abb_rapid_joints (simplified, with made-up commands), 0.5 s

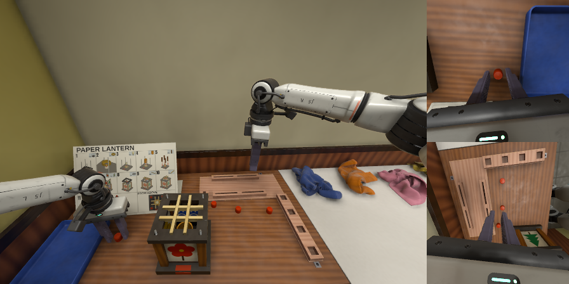R joints 106 42 -101 78 -78 92 -28, 540 -280 1026, 0 0 -100, -89 45 0, 18. L joints 95 29 -124 75 -76 61 37, 540 217 818, 0 0 -100, 7 100 0, 41. Torso joints 381. Base. Camera 157 -24 1375, 83 -23 -50, -27 -96 0
T_ROB_R: MoveAbsJ [106.3,42.4,-101.5,78.3,-78.1,92.3,-28.1], v10, fine, tool0;
T_ROB_R: g_MoveTo 17.6;
T_ROB_L: MoveAbsJ [95.0,28.8,-124.4,75.0,-76.1,60.9,37.5], v10, fine, tool0;
T_ROB_L: g_MoveTo 40.6;
Set_torso [381.2];
Set_base [0.0,0.0,0.0];

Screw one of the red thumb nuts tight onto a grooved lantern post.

T_ROB_L: MoveAbsJ [95.0,28.7,-124.4,75.0,-76.2,60.8,37.6], v10, fine, tool0;
T_ROB_L: g_MoveTo 37.6;
Set_base [0.2,0.0,0.0];
